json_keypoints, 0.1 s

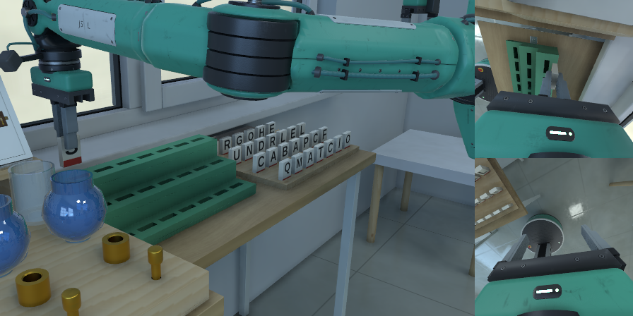R 467 -236 266, 0 0 -100, 0 -100 0, 110. L 511 737 134, 0 0 -100, 98 20 0, 11. Base. Camera -266 1002 369, 73 -60 -32, -63 -78 2
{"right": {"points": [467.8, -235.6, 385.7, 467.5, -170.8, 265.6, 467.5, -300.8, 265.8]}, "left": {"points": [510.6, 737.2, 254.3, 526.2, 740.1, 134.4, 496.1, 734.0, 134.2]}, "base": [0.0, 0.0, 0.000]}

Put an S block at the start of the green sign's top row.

{"right": {"points": [467.7, -236.0, 385.7, 467.5, -171.0, 265.7, 467.4, -301.0, 265.7]}, "left": {"points": [503.3, 734.4, 252.2, 513.7, 736.2, 132.2, 493.7, 732.0, 132.2]}}
